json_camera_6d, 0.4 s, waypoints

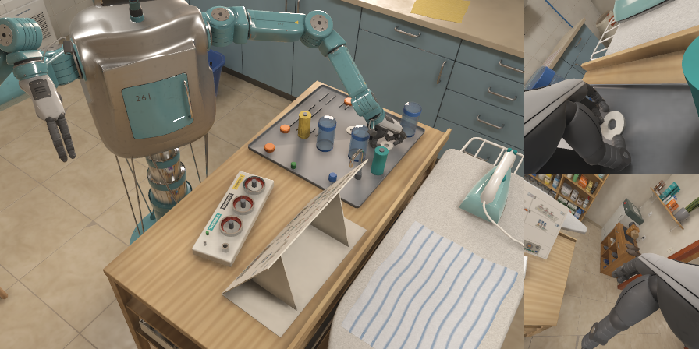R -427 -80 1055, 1 70 72, 43 65 -63, 96, tips 15 -12 123, 21 106 124, 4 106 125. L 425 -95 1676, 0 70 72, -97 17 -16, 29, tips 16 -17 107, 16 -77 108, 6 -44 74. Base. Camera 1142, 0 -70 -72
{"right": {"position": [-0.427, -0.080, 1.055], "rotation": [0.904, -0.310, 0.295, 0.428, 0.647, -0.632], "gripper": 0.096, "thumb": [0.015, -0.012, 0.123], "index": [0.021, 0.106, 0.124], "middle": [0.004, 0.106, 0.125]}, "left": {"position": [0.425, -0.095, 1.676], "rotation": [0.232, 0.696, -0.680, -0.973, 0.166, -0.163], "gripper": 0.029, "thumb": [0.016, -0.017, 0.107], "index": [0.016, -0.077, 0.108], "middle": [0.006, -0.044, 0.074]}, "base": [0.000, 0.000, 0.000]}

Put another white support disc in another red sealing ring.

{"right": {"position": [-0.427, -0.080, 1.055], "rotation": [0.904, -0.309, 0.295, 0.427, 0.648, -0.631], "gripper": 0.096, "thumb": [0.015, -0.012, 0.123], "index": [0.021, 0.106, 0.124], "middle": [0.004, 0.106, 0.125]}, "left": {"position": [0.424, -0.093, 1.678], "rotation": [0.223, 0.697, -0.681, -0.975, 0.166, -0.149], "gripper": 0.020, "thumb": [0.017, -0.025, 0.107], "index": [0.017, -0.069, 0.108], "middle": [0.006, -0.043, 0.074]}, "base": [0.000, 0.000, 0.000]}
